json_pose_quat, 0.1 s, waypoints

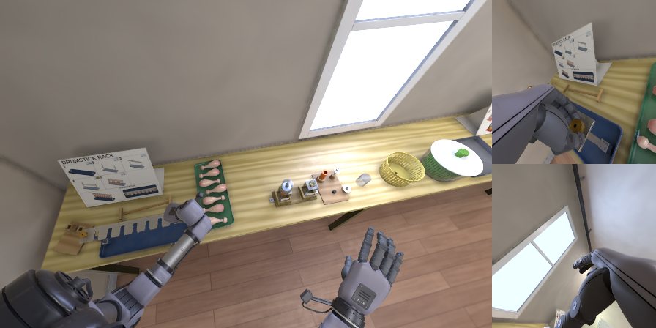R 447 -165 519, 89 -5 -45, 45 1 89, 96, tips 15 -12 123, 26 105 124, 5 106 125, -16 106 122, -40 102 103. L 277 431 198, 1 2 -100, 28 -96 -2, 19, tips 15 -29 124, 22 -64 125, 5 -62 125, -12 -43 56, -28 -40 51. Base. Camera 218 38 1043, 45 30 -84, 55 -83 0
{"right": {"position": [0.447, -0.165, 0.519], "rotation": [0.385, 0.611, 0.595, 0.353], "gripper": 0.096, "thumb": [0.015, -0.012, 0.123], "index": [0.026, 0.105, 0.124], "middle": [0.005, 0.106, 0.125], "ring": [-0.016, 0.106, 0.122], "little": [-0.040, 0.102, 0.103]}, "left": {"position": [0.277, 0.431, 0.198], "rotation": [0.011, -0.990, -0.141, -0.008], "gripper": 0.019, "thumb": [0.015, -0.029, 0.124], "index": [0.022, -0.064, 0.125], "middle": [0.005, -0.062, 0.125], "ring": [-0.012, -0.043, 0.056], "little": [-0.028, -0.040, 0.051]}, "base": [0.000, 0.000, 0.000]}

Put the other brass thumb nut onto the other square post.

{"left": {"position": [0.277, 0.431, 0.199], "rotation": [0.003, -0.993, -0.115, -0.003], "gripper": 0.004, "thumb": [0.019, -0.061, 0.111], "index": [0.021, -0.046, 0.118], "middle": [0.005, -0.048, 0.118], "ring": [-0.012, -0.043, 0.055], "little": [-0.027, -0.040, 0.051]}}
